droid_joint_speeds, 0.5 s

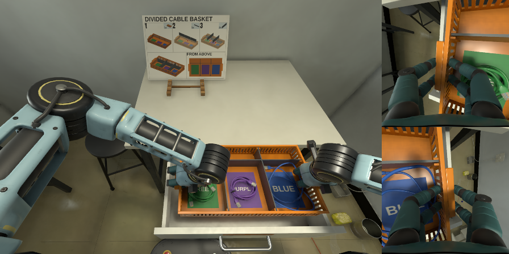R joints 48 92 -78 138 45 -81 149, 331 -392 790, 19 -37 -91, -7 -93 36, 17, tips 18 -14 130, 19 19 131, -19 18 131, -19 -14 130. L joints 88 5 -112 110 -104 95 21, 331 33 790, 19 37 -91, 8 -93 -36, 16, tips 18 12 130, 19 -20 131, -19 -19 131, -19 12 131. Torso joints 629. Base. Head 0 52. Camera 129 -2 1322, 62 0 -79, 0 -100 0

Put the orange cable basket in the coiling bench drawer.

[-0.19, -0.23, -0.14, -0.24, -0.29, 0.14, 0.15, 0.98, 0.000, 0.000, 0.000, 0.000, 0.000, 0.000, 0.000, 0.000, 0.000, 0.000, 0.000, 0.000, -0.19, -0.08, -0.21, -0.21, -0.20, -0.18, -0.01, 0.99, 0.000, 0.000, 0.000, 0.000, 0.000, 0.000, 0.000, 0.000, 0.000, 0.000, 0.000, 0.000, 0.000, 0.000, 0.000, 0.000, 0.00, 0.00]
